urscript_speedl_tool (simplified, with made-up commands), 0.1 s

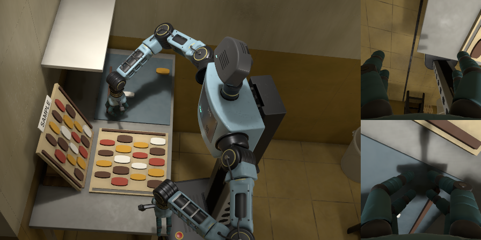R -136 1573 1170, 0 100 0, -91 0 -41, 19, tips 19 -18 131, 19 17 131, -19 17 131, -19 -17 131. L 88 1457 587, 0 100 0, -20 0 98, 112, tips 19 66 131, 19 -66 131, -19 -66 131, -19 66 131. Base. Camera 1628, 9 81 58, 99 -11 0

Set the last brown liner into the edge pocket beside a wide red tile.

right: speedl(in_tool([-0.120, 0.047, 0.009, -0.04, -0.05, 0.57]), a=5)
right: rq_move(210)
right: set_thumb([0.000, 0.000, 0.000])
right: set_index([0.000, 0.000, 0.000])
right: set_middle([0.000, 0.000, 0.000])
right: set_ring([0.000, 0.000, 0.000])
left: speedl(in_tool([0.000, 0.000, 0.000, 0.00, 0.00, 0.00]), a=5)
left: rq_move(0)
left: set_thumb([0.000, 0.000, 0.000])
left: set_index([0.000, 0.000, 0.000])
left: set_middle([0.000, 0.000, 0.000])
left: set_ring([0.000, 0.000, 0.000])
set_base([0.000, 0.000, 0.00])
